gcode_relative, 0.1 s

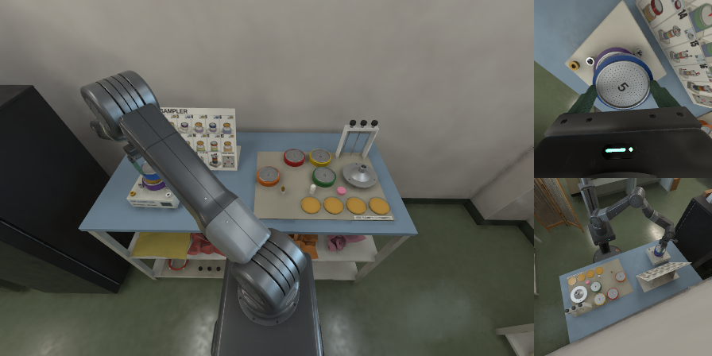R 528 491 931, 0 -1 -100, 81 -59 1, 96. Base. Head 1 49. Camera -90 5 1571, 65 1 -76, 2 -100 0

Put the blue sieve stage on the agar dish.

G91 G1 X-1.3 Y4.2 Z-5.8 A0.0 B0.0 C0.0 S88.0
